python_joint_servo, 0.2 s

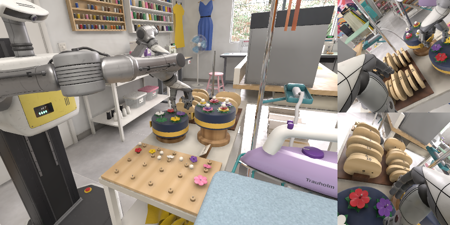R joints 99 10 -78 65 -96 52 -155, 576 287 143, -1 0 -100, 58 81 0, 49, tips 13 18 134, 25 83 135, 7 83 135, -11 43 71. L joints -10 78 50 114 -94 96 -167, 403 502 270, 0 0 -100, -100 0 0, 104, tips 9 10 133, 25 -112 135, 6 -113 135, -11 -113 131. Torso joints 581. Base. Camera 831 -468 452, -36 85 -38, 93 37 -5
right.servo_j([1.722, 0.175, -1.365, 1.132, -1.680, 0.912, -2.707])
right.gripper.move(0.049)
right.move_thumb(0.013, 0.018, 0.134)
right.move_index(0.025, 0.083, 0.135)
right.move_middle(0.007, 0.083, 0.135)
right.move_ring(-0.011, 0.043, 0.071)
left.servo_j([-0.170, 1.365, 0.874, 1.984, -1.648, 1.670, -2.923])
left.gripper.move(0.104)
left.move_thumb(0.009, 0.010, 0.133)
left.move_index(0.025, -0.112, 0.135)
left.move_middle(0.006, -0.113, 0.135)
left.move_ring(-0.011, -0.113, 0.131)
torso.move(0.581)
base.move(0.000, 0.000, 0.000)

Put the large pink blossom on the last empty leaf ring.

right.servo_j([1.748, 0.246, -1.359, 1.179, -1.676, 0.949, -2.645])
left.servo_j([-0.169, 1.366, 0.873, 1.985, -1.648, 1.669, -2.921])
